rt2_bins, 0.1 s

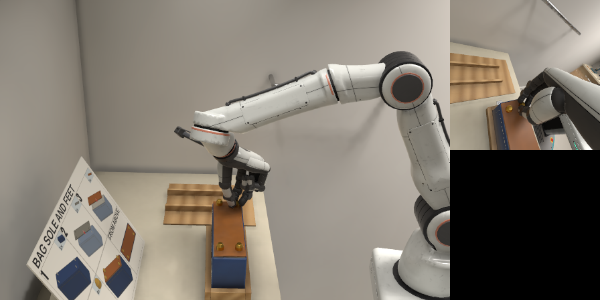R 557 -93 141, 2 -1 -100, -54 -84 0, 4, tips 21 55 175, 34 80 177, 9 81 176, -14 58 84, -30 58 76. Base. Camera 431 1058 862, 12 -89 -45, -99 -16 4

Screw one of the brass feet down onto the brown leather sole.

0 129 128 128 129 128 105 255 127 122 130 129 131 129 128 130 129 128 128 128 128 128 128 128 128 128
